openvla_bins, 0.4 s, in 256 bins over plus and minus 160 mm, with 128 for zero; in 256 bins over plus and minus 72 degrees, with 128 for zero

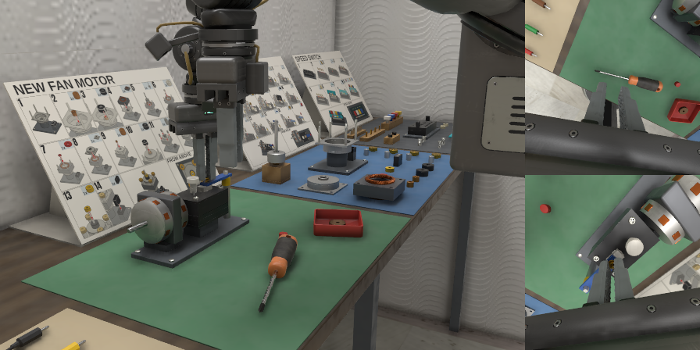R -97 -5 914, 0 96 26, -90 12 -43, 7. L -39 -25 661, 1 96 26, 21 -26 94, 18. Base. Camera 345, -1 -96 -26

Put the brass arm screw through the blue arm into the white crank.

128 128 128 129 205 149 0 128 128 128 128 128 128 43 128 128 128
